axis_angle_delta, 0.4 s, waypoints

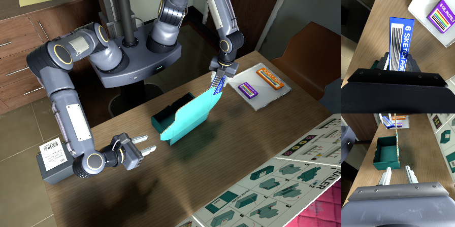R 574 -214 167, -10 83 -54, 99 12 0, 40. L 449 222 117, 0 0 -100, 86 51 0, 49. Base. Camera 865 -319 847, -44 30 -85, 53 85 2

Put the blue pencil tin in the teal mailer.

right position: 0.0 0.0 0.0; rotation: -0.88 -0.08 -0.48 0.1
left position: 1.2 -14.6 -0.2; rotation: -0.01 0.03 -1.00 17.5; gripper: 3.9
base: 0.0 0.0 0.0
